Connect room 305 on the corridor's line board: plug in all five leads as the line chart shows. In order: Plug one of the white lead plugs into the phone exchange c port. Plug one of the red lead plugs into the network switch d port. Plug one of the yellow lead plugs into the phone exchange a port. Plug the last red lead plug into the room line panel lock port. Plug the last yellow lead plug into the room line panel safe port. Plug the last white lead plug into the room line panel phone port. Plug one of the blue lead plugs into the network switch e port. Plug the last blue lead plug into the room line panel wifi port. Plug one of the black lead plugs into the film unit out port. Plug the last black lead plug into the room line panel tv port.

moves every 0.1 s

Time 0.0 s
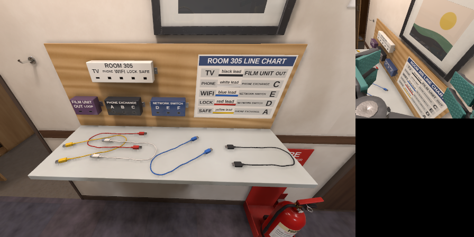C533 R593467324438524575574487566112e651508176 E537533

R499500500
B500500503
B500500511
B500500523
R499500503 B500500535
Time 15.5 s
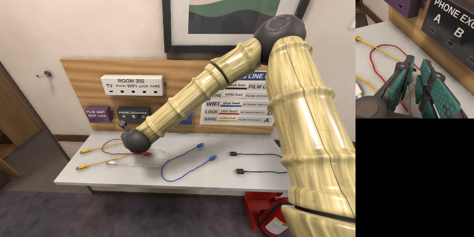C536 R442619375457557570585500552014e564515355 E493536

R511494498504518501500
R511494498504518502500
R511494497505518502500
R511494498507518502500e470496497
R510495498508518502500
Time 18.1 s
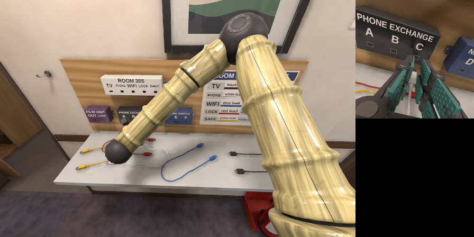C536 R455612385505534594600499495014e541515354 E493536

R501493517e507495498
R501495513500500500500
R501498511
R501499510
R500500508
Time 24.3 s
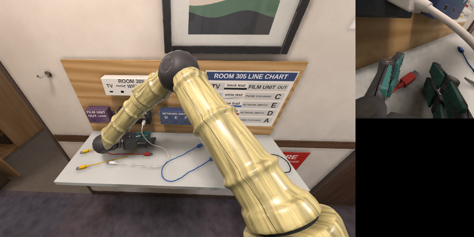C536 R462639393579534550554500416048e501534353 E493536

R500502500
R499501499500500501490
R499500499500500501490
R499501500500500501460
R500501501500500501461
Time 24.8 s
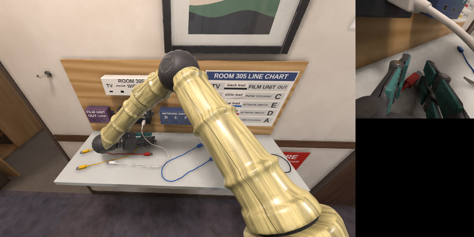C536 R462638392579535550554500416019e501534352 E493536

hold
hold
R499498500
R496488498
R491476494
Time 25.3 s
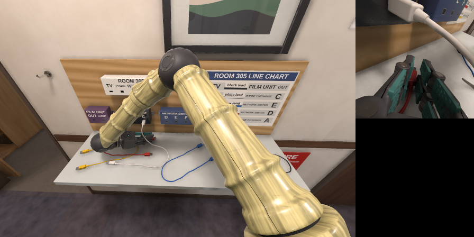C536 R460635392579535550554500416014e502532351 E493536

R477474484499499500500
R465479477497497501500
R464485480492494502500
R472486487488491503500
R483487493486488504500
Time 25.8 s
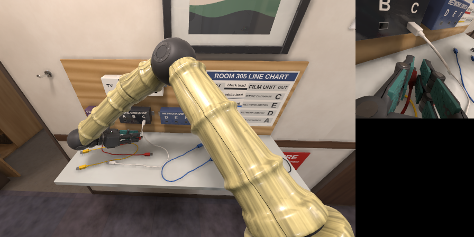C536 R445625383572545553563491423014e498526347 E493536

R490487496486487503500
R494482496488486502500
R497476494491484502500
R501467491494482501500
R506462489497482500500
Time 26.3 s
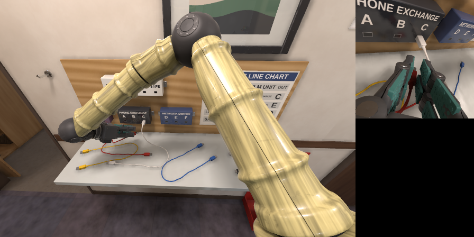C536 R443612379553557563583481447014e511514346 E493536

R512463488500482499500
R520469489502481499500e541469491
R532479491503482498500
R542490493505483498500
R547501495507484499500
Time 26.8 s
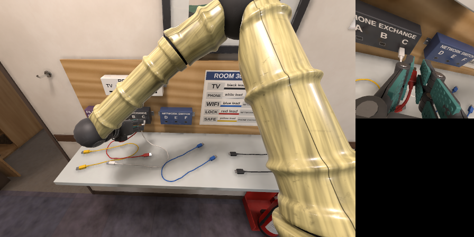C536 R459601374529551581596482477014e533498341 E493536

R549509497508485501500
R547516499509488505500
R543522501510491508500
R533524505509493509500
R524522509508495509500
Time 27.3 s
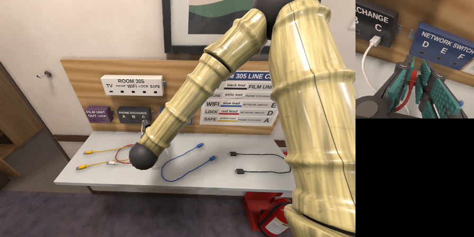C536 R481611375507538592600496494014e554498344 E493536

R515515512505497506500
R508509512
R503503507501500501500
R500500502
hold
R499500500500499500500
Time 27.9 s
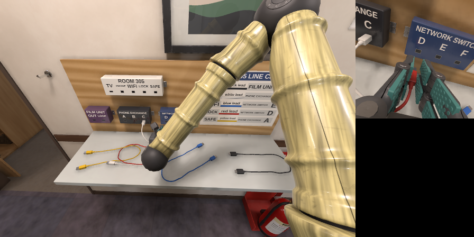C536 R484614379504535594600500496014e558503347 E493536

hold
hold
hold
hold
R501495509500501500500
R502491519
